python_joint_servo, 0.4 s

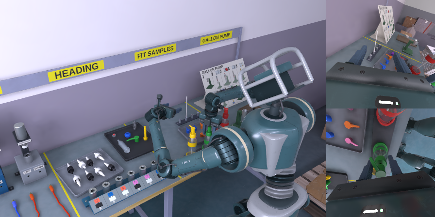R joints 87 16 -85 107 89 -95 159, 369 6 126, 0 0 -100, -93 -38 0, 43. L joints 45 25 -24 83 -85 62 -50, 596 77 203, 34 -91 -24, -94 -35 0, 76. Torso joints 347. Base. Camera -538 955 1052, 70 -50 -51, -58 -82 0
right.servo_j([1.526, 0.272, -1.486, 1.859, 1.555, -1.651, 2.769])
right.gripper.move(0.043)
left.servo_j([0.783, 0.434, -0.417, 1.453, -1.492, 1.088, -0.866])
left.gripper.move(0.076)
torso.move(0.347)
base.move(0.000, 0.000, 0.000)

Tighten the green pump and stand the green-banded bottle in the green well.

right.servo_j([1.539, 0.275, -1.472, 1.861, 1.571, -1.665, 2.769])
right.gripper.move(0.044)
left.servo_j([0.783, 0.434, -0.416, 1.454, -1.492, 1.088, -0.866])
